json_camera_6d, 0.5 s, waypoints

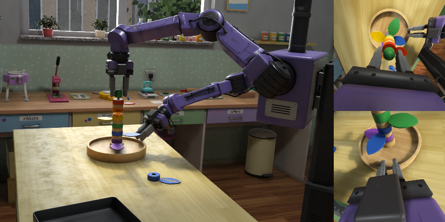R -110 101 1680, -66 63 -41, -65 -21 73, 20. L -182 -68 1568, -6 97 23, 95 -2 32, 39. Camera 543, 6 -97 -23
{"right": {"position": [-0.110, 0.101, 1.680], "rotation": [-0.374, -0.746, -0.551, -0.651, -0.212, 0.729], "gripper": 0.020}, "left": {"position": [-0.182, -0.068, 1.568], "rotation": [-0.319, -0.233, 0.918, 0.946, -0.017, 0.325], "gripper": 0.039}}

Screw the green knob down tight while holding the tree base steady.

{"right": {"position": [-0.110, 0.109, 1.683], "rotation": [-0.386, -0.733, -0.560, -0.652, -0.213, 0.728], "gripper": 0.020}, "left": {"position": [-0.184, -0.066, 1.569], "rotation": [-0.212, -0.236, 0.948, 0.975, 0.006, 0.220], "gripper": 0.000}}
